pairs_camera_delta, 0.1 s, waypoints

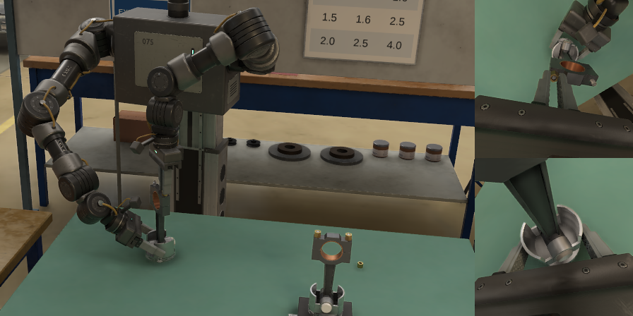R -216 239 1869, 79 51 35, 16 38 -91, 80. L -188 78 1771, -4 92 38, -45 -36 82, 13. Camera 969, 4 -92 -38

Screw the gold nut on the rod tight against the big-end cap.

R: position x=+0 y=-1 z=+0 rotation rx=+0.4 ry=+0.5 rz=+0.3 grip=-13 | L: position x=+0 y=+0 z=+0 rotation rx=-1.8 ry=+45.8 rz=+18.7 grip=-4
